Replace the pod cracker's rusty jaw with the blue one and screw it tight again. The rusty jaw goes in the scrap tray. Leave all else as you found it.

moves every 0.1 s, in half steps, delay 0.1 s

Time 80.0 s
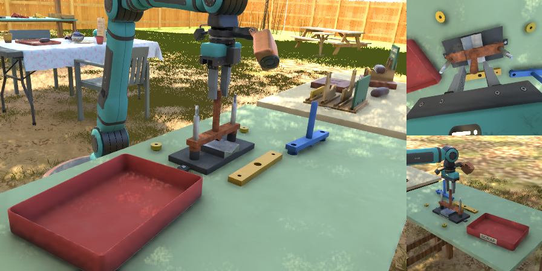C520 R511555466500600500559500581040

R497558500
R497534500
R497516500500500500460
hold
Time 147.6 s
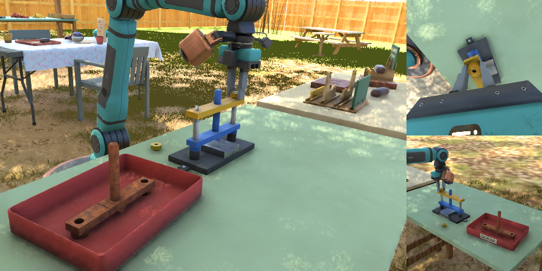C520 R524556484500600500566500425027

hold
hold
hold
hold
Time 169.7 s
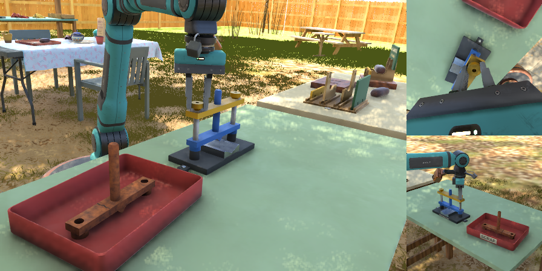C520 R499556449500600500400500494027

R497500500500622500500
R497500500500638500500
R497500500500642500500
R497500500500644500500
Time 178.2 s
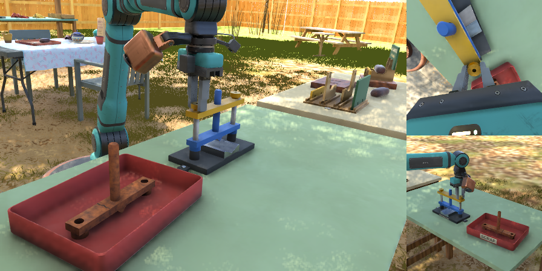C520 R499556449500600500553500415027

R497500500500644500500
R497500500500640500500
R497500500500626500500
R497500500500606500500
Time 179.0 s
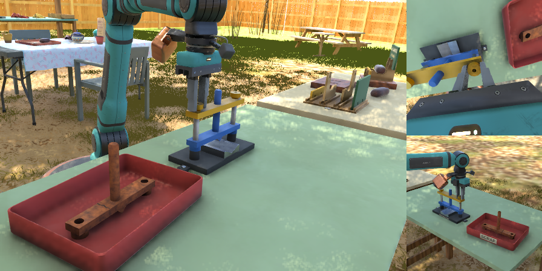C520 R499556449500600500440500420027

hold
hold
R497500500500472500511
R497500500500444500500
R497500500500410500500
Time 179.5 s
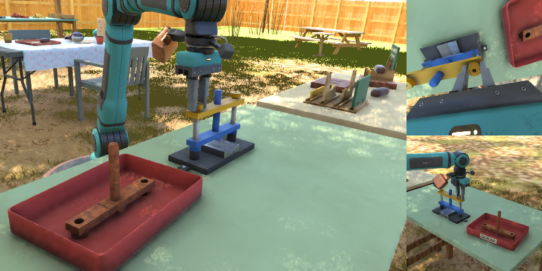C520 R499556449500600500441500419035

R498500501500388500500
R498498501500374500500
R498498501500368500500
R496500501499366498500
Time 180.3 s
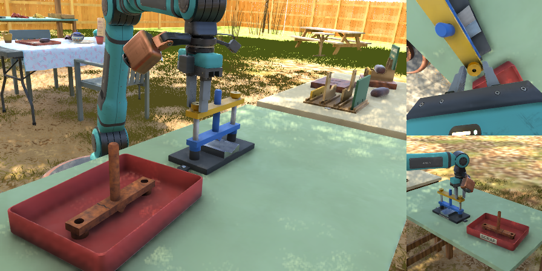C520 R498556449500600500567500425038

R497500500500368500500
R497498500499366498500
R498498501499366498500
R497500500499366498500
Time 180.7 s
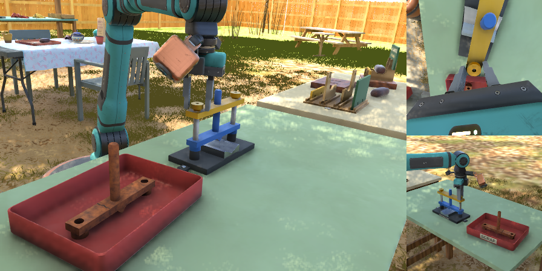C520 R499556449500600501600500492038

R497500500499368498500
R497500500499368498500
R496500501500368500500
R497500502500366500500
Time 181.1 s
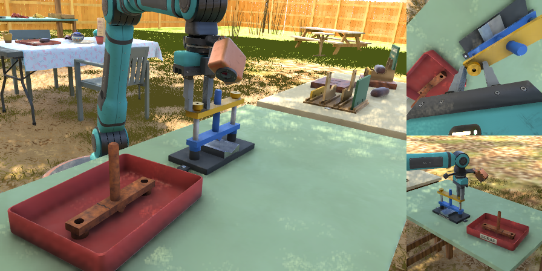C520 R499556449500600500577500564038

R497500500502366499500
R497498500502366499500
R497500500502368499500
R497500500500368500500
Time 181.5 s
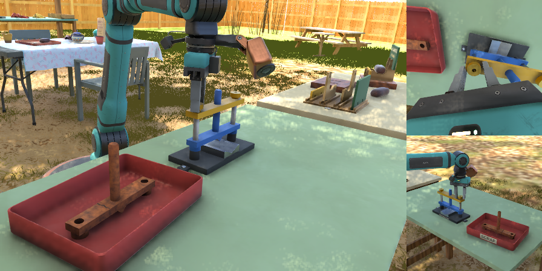C520 R499556449500600500510500599038

R498500501500370500500
R497500500500382500500
R497498500502402499500
R497500500502438499500
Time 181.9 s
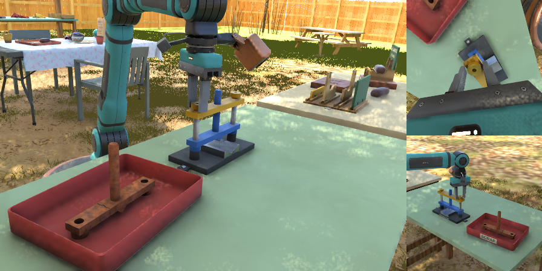C520 R499556449500600499440500580038

R497500500502474499462
R496500501500518500500
R497500500500556500500
R497500500500594500500
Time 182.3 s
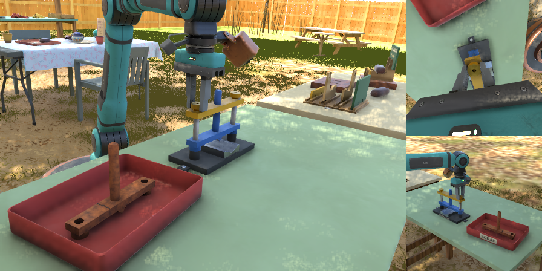C520 R499556449500600500423500564027

R497500500500620500500
R497500500500636500500
R497500500500640500500
R497500500500642500500
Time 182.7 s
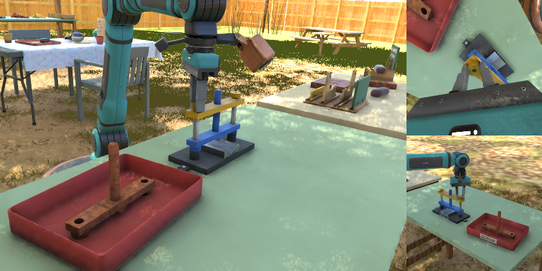C520 R499556449500600500474500596027

R497500500500642500500
R497500500500642500500
R497500500500642500500
R497500500500642500500
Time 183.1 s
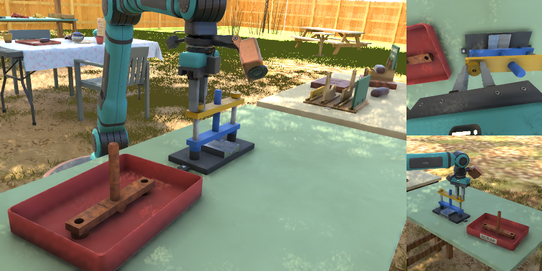C520 R499556449500600500552500585027

R497500500500642500500
R497500500500642500500
R498500501500638500500
R498500501500618500500
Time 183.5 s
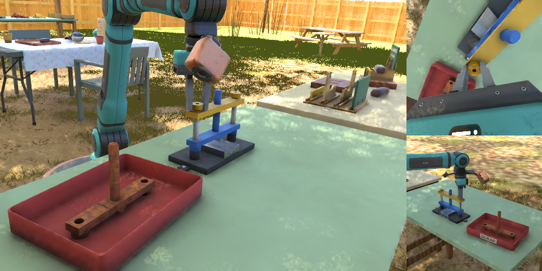C520 R498556449500600500598500520027

R498500501500594500500
R497500500500570500500
R497500500500556500500
R497500500500548500500
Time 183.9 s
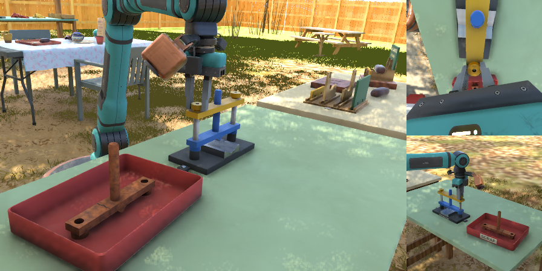C520 R498556449500600500592500461027

R497500500500546500500
R497500500500544500500
R498500501500544500500
R498500501500544500500
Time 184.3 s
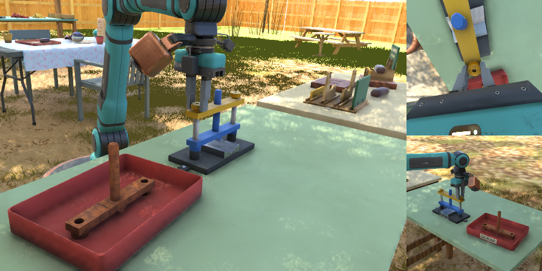C520 R498556449500600500578500437027

R498500501500544500500
R498500501500544500500
R497500500500544500500
R497500500500546500500
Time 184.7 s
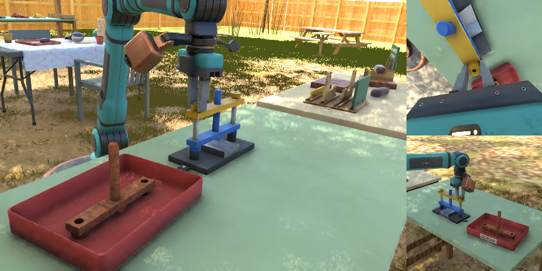C520 R498556449500600500559500420027

R497500500500544500500
R498500501500538500500
R497500500500490500500
hold
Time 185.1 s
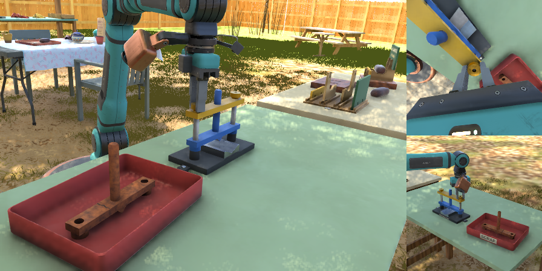C520 R498556449500600500539500408027

hold
hold
hold
R497500500500522500500
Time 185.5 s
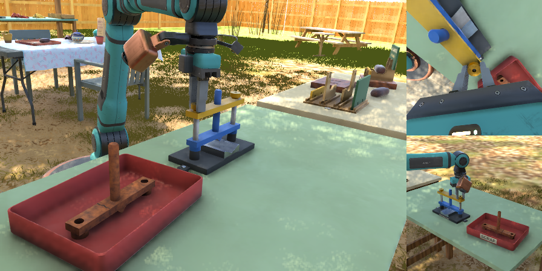C520 R498556449500600500546500411027

R497500500500544500500
R497500500500546500500
hold
R497500500500514500500
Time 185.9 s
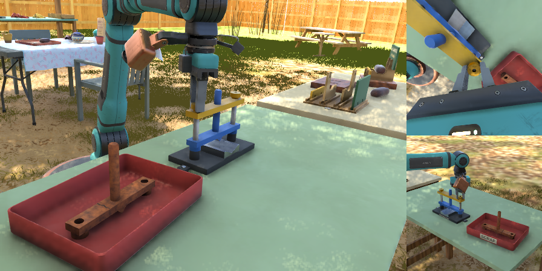C520 R498556449499600500532500405027

hold
hold
hold
R497500500499506498521
hold
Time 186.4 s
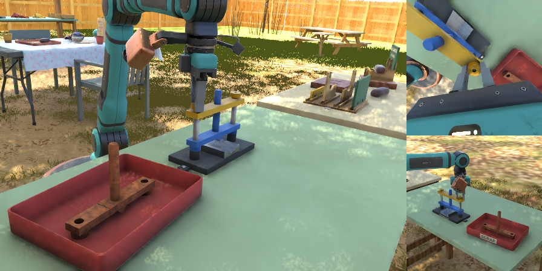C520 R498556449499600500528500404027

hold
R498498501500502500500
R498488501
R498470501
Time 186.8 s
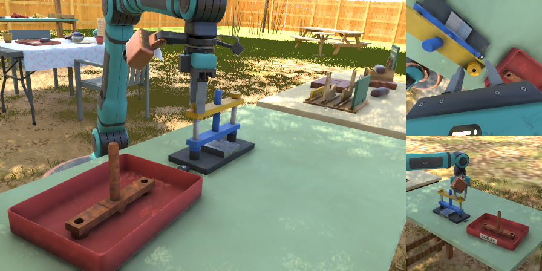C520 R498556449500600500526500403048

R496452501
R494442502500500500503
R488436514500500500514
R480432530
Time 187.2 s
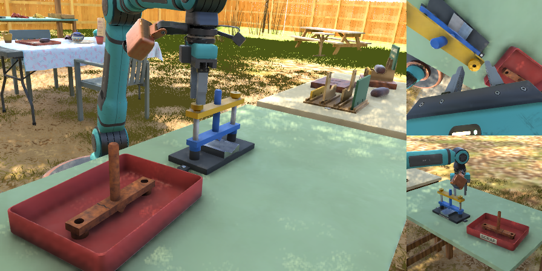C520 R498550450499600500526500403051

R467426553500500500517
R454422573
R446424589502500499511
R442428597
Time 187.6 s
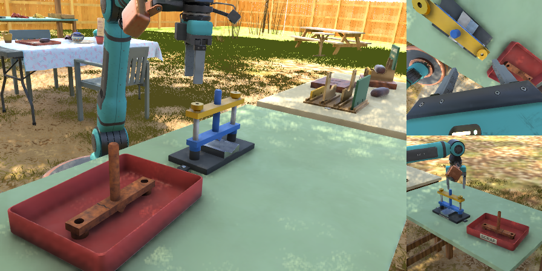C520 R494539457499600500526500403079

R442438597
R444452593500500500500
R452470577
R466490555
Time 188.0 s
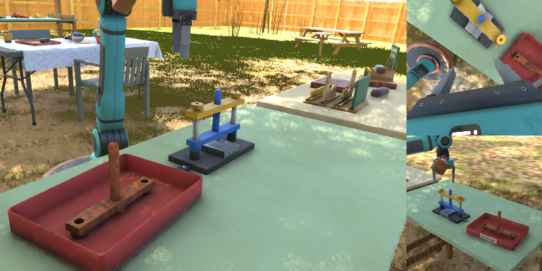C520 R485528472500600500526500403090

R478504531
hold
hold
hold
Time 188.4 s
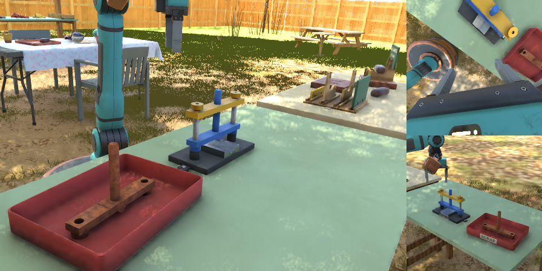C520 R481527479500600500526500403090

R497500502
hold
hold
hold
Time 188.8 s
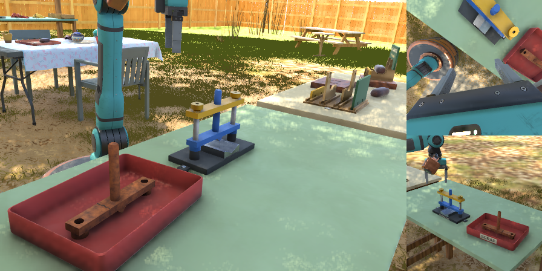C520 R481527480500600500526500403090

hold
hold
hold
hold
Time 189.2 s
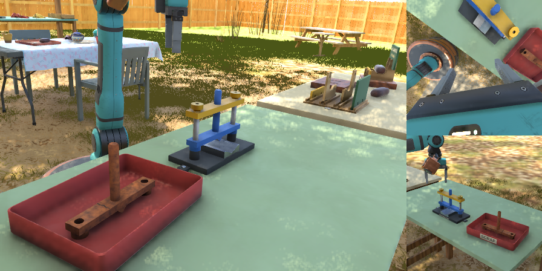C520 R481527480500600500526500403090

done
